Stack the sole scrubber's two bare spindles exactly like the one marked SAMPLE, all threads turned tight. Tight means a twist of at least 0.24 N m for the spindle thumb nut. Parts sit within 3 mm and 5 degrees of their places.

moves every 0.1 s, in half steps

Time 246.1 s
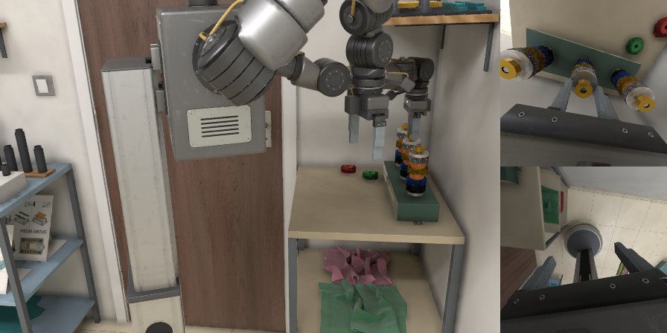C520 R562581497500600500521500402110e565461459 L628611612500600500499500600042e555554587

L498500499500376500500
L498498499500376500500
L498498499500378500500e512464496
L500498500500378500500e506478500
L500500500500376500500e501498503
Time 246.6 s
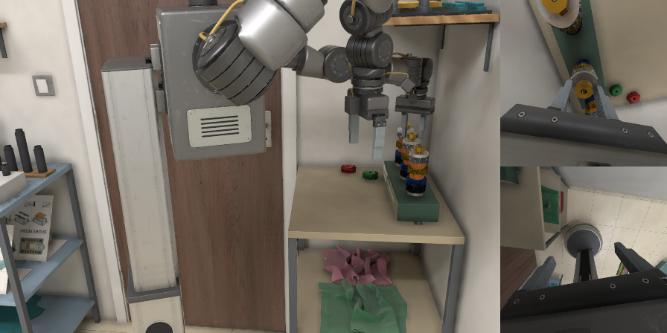C520 R562581497500600500521500402110e565461459 L627611612500600500414500552042e559545585

L502500501500376500500e500496500
L500502500500376500500e500500500
L500500500500378500500e499504502
L500498500500384500478
L500500500500424500500
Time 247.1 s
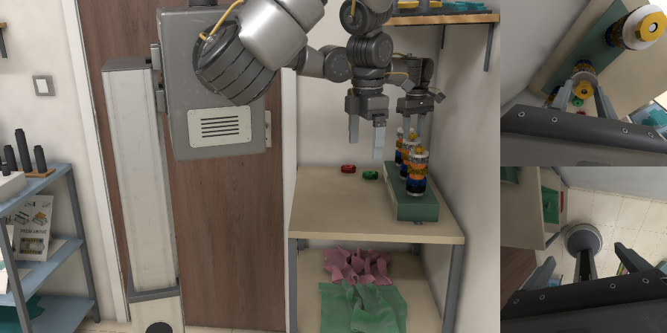C520 R562581497500600500521500402110e565461459 L628611612500600500411500455042e559545585

hold
L502500501
hold
hold
hold
hold
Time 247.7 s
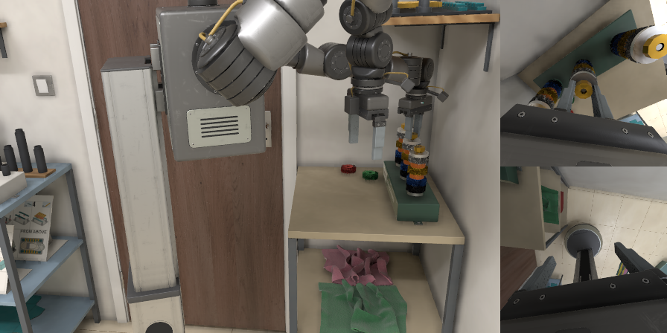C520 R561581497500600500521500402110e565461459 L627611612499600500418500443031e559543585

L502500501500546500500e495520502
L502500501500592500500
L502500501501622498500
L502500501500626500500
L502500501500626500500
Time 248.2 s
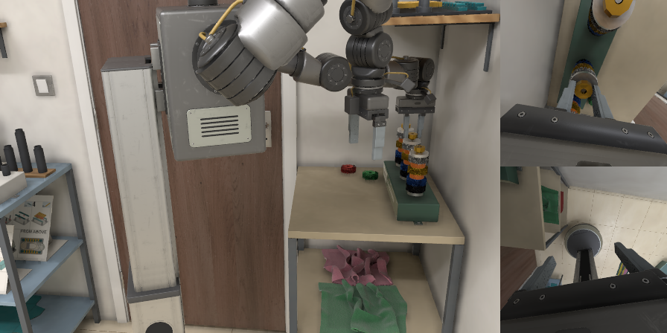C520 R561581497500600500521500402110e565461459 L627611612499600500401499516031e557551586

L502500501500624500500
L502500501500626500500
L502500501500626500500
L502500501500626500500
L502500501500626500500
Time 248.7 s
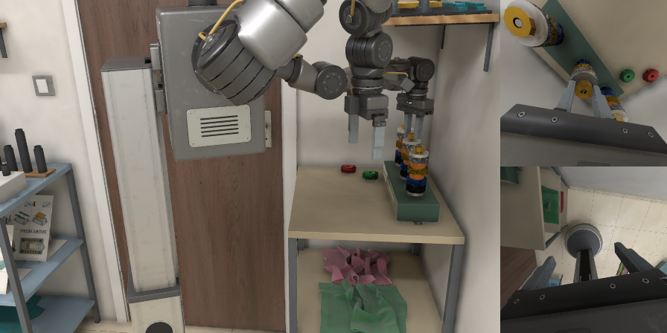C520 R561581497500600500521500402110e565461459 L627611612499600500462499592031e553557590

L502500501500626500500
L502500501500626500500
L502500501498626499500
L503500499498626499500
L503500499500626500500
